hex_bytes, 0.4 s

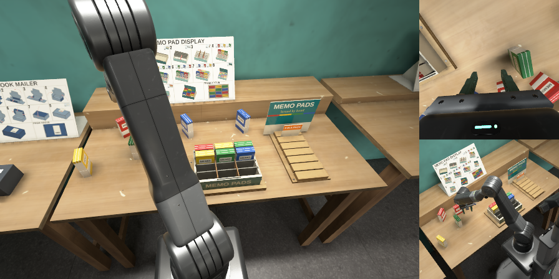R -234 556 600, 0 100 0, -97 0 22, 54. Base. Head -6 44. Camera 698, 0 70 72, 100 0 0

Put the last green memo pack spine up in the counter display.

821BE38678248094C482E800800800800800
